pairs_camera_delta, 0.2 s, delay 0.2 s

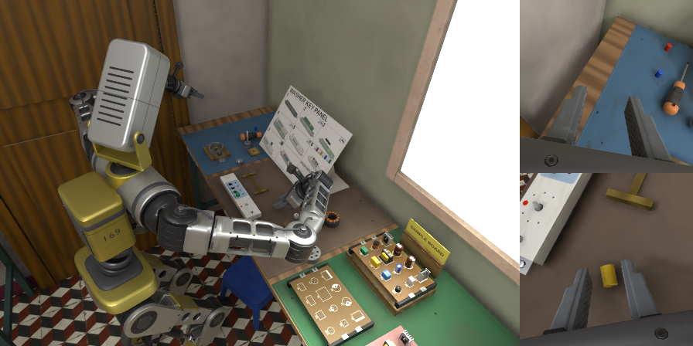R 72 106 1279, -59 37 72, 48 -56 67, 31. L -271 -345 1553, 59 10 80, 67 48 -56, 40. Base. Camera 932, 0 -77 -64

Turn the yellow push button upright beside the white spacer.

R: position x=+0 y=+10 z=+8 rotation rx=-0.1 ry=+0.1 rz=-0.1 grip=-4 | L: position x=+0 y=+0 z=+0 | base forward=+0 left=+0 turn_left=+0.0
